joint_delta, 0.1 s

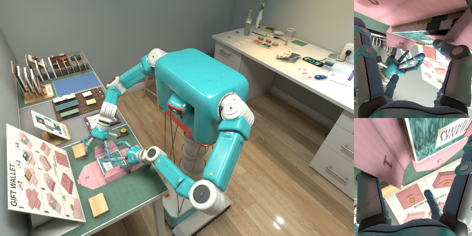R joints 41 40 -47 113 30 -75 42, 513 -146 49, 59 22 -78, 71 32 63, 69, tips 0 -42 122, 96 0 109, 0 41 124, -94 0 111. L joints 58 40 -82 117 0 -34 38, 423 -31 70, 48 -78 -41, 25 57 -78, 90, tips 0 51 123, 91 0 113, 0 -52 123, -93 0 112. Torso joints 421. Base. Camera 587 664 881, -43 -62 -66, -82 57 0

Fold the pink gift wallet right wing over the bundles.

R536483501465556454489499t500500501i500500500m500500500r498500498 L496500501497500503502508t500508499i504500497m500500500r497500497 B500500500
